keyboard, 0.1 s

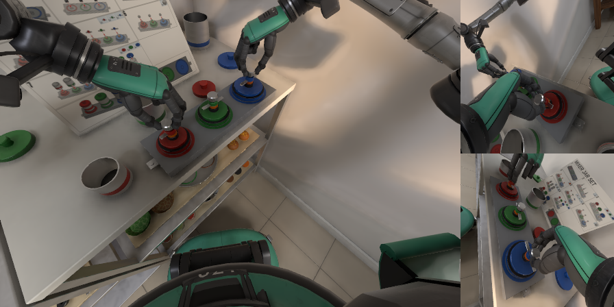R 69 258 422, -6 100 0, -99 -6 -11, 19, tips 14 30 124, 24 63 126, 6 64 125, -10 40 63, -21 39 57. L -129 259 221, 7 100 2, -97 7 -24, 19, tips 16 -30 124, 24 -64 125, 6 -63 124, -10 -41 62, -21 -40 56. Base. Camera 352, 3 87 50, 100 -4 0

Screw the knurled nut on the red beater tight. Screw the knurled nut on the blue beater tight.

R> e10 x15 middle 0 -1 0 L> e11 x15 thumb -1 -1 -1
